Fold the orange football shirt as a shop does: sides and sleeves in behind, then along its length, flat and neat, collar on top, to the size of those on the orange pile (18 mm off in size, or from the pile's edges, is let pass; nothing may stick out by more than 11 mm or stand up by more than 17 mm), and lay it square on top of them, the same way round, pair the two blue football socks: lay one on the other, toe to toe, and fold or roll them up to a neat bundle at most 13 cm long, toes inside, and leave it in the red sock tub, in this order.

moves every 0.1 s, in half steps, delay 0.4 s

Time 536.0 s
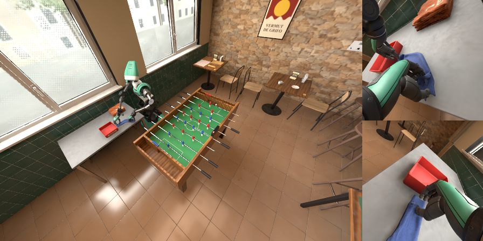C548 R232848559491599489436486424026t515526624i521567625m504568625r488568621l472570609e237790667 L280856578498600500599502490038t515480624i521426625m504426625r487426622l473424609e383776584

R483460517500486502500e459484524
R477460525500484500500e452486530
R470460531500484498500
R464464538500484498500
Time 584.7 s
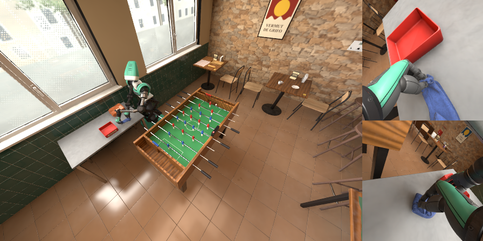C548 R268853590499599486490486401000t514542625i517551626m507543573r490540565l479539559e247828700 L236853566513598516562479575000t516460625i522445627m503451626r487453622l473451610e331804585

R496492500t512534480i505477482m500500497r500500497l500500498
R494490500t512532481m500500497r500500497l501501498
R494488500m500500497l501501498
R494488502m500500497r500501497l500501498
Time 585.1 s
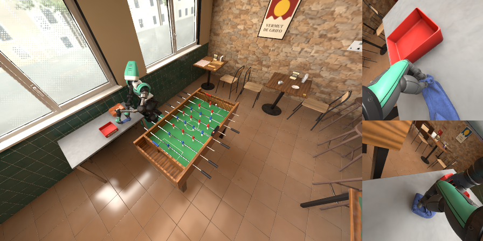C548 R267852590499599486490486401000t508554621i520535618m506545570r490540562l479540556e247828700 L236853566513598516562479575000t516460625i522445627m503451626r487453622l473451610e331804585

R494490502m500500497l500500498
Rr500501498l500500498
Rm500499498l500501498
Rt510514491i502491495m500500498r500501498
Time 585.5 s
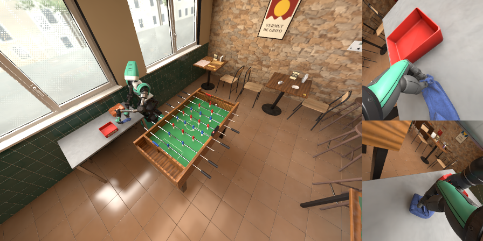C548 R266850589499599486490486401000t507555620i520535619m506548569r490540559l479541553e246827699 L236853566513598516562479575000t516460625i522445627m503451626r487453622l473451610e331804585

Rt509508494i501496498m500500497r500501498l500501498
Rt507486504i498516507l500501499
Rt506486504m500496501r500500503l501499503
Rt506488504i500514505m500494503r500499506l501498506
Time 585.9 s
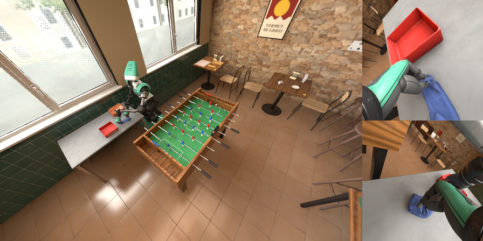C548 R266850590499599486490486401000t507556620i520535619m506549568r490541557l478541551e246827699 L236853566513598516562479575000t516460625i522445627m503451626r487453622l473451610e331804585

Rt506495502i501507503m500497502r500499504l501499504
R502500500502498500500t505493502i501509503m500498503l500500502
R502500498504498500500t505486503i500515504m500499504r500500502l500500502
R504502498508500500500t504480503i499522504m500499505
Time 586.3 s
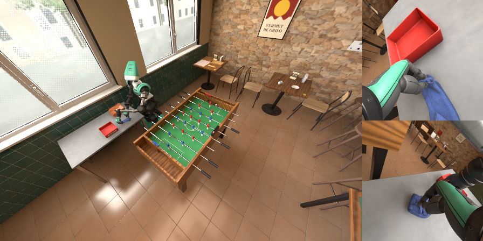C548 R266850590499599486490486401000t508549620i519542622m506546568r490541558l479541553e246827699 L236853566513598516562479575000t516460625i522445627m503451626r487453622l473451610e331804585

R504502498510500501500t503480503i499521504m500500504
R504500498508500500500t502488501i498517502r500500502l500500502
R504500498506500500500t501496500i498510500
R502502500504500498500i498507499r500500502l500500502
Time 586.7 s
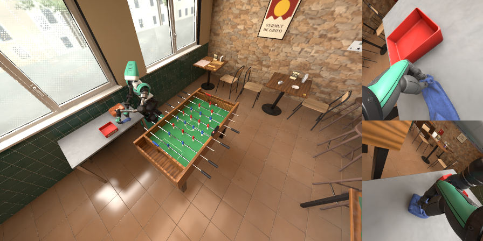C548 R266850589499599490490489401000t511539622i519551626m506544572r490541562l479540556e246827698 L236853566513598516562479575000t516460625i522445627m503451626r487453622l473451610e331804585

Rt501501501i498505499r499500502
Rt501501501i499502498
Ri500499498r500500502l500499501
Ri499498499r500499501
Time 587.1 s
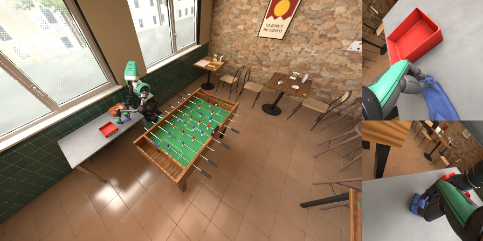C548 R267850589499600494491494401011t513528623i517564628m506544574r490541564l478540558e246826695 L236853566513598516562479575000t516460625i522445627m503451626r487453622l473451610e331804585

R500502500t501501500
R500506500502500500500i499500500l501500500
R502510500504500500500e496494496
R502512500504502500500e490492495
R500512500504502500500e486492495
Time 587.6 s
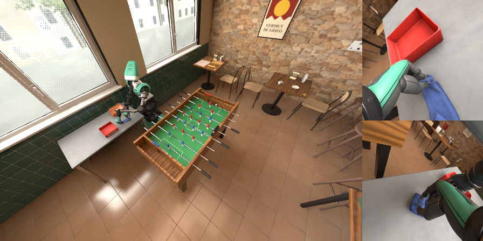C548 R267850589499600494491494401010t514529624i516564626m506544574r490540566l478539559e246826695 L236853566513598516562479575000t516460625i522445627m503451626r487453622l473451610e331804585

R500510500e486494495
R500506500502500500500e490494497
hold
hold
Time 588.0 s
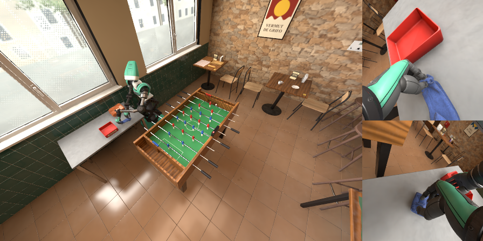C548 R267852589499600497490497401010t514529624i515564626m506544574r490540566l479539559e246825695 L236853566513598516562479575000t516460625i522445627m503451626r487453622l473451610e331804585

hold
Rt501503501i501494500
hold
Rt500504500i500493499
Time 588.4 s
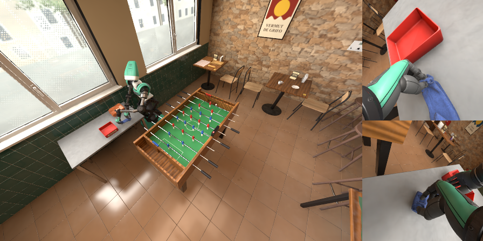C548 R267854589499600498490498401010t514529624i515564626m506544574r490540566l479539559e244823694 L236853566513598516562479575000t516460625i522445627m503451626r487453622l473451610e331804585

Rt500506500i500493500
Rt500506500i500494500
Rt500505500i501494500
Rt500506500i501493498
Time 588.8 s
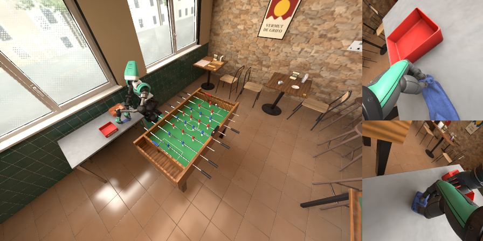C548 R267854589499600498490498401004t515532625i516559626m506544574r490540566l479539559e244823694 L236853566513598516562479575000t516460625i522445627m503451626r487453622l473451610e331804585

Rt500506499i501494498
Rt500507499
Ri500498499
Rt501509497i501492497m500500499r500500499l500500499
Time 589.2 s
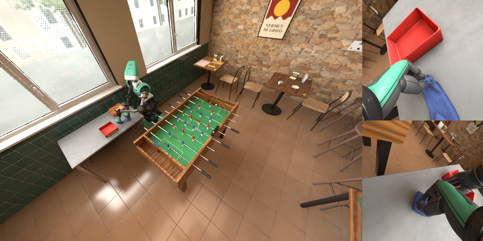C548 R267854589499600498490498401000t515537625i516553626m506544574r490540566l479539559e244823694 L236853566513598516562479575000t516460625i522445627m503451626r487453622l473451610e331804585

Rt501514495i502486495m500500497r500500497l500500497
Rt502517494i503483494
Rm500500497r500500497
Rm500500497r500500497l501501498
Ri503484493m500500497l501501498
Rm500500497r500500497l501501498
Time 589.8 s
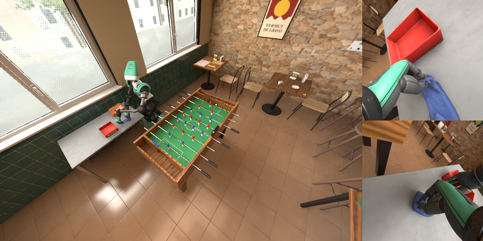C548 R267854589499600498490498401000t515539625i516553626m506544572r490540563l479539557e244823694 L236853566513598516562479575000t516460625i522445627m503451626r487453622l473451610e331804585

Rm500500497r500501497l500500498
Ri502483493m500500497l500500498
Rm500500497r500501497l500500498
Rm500500497l500501498
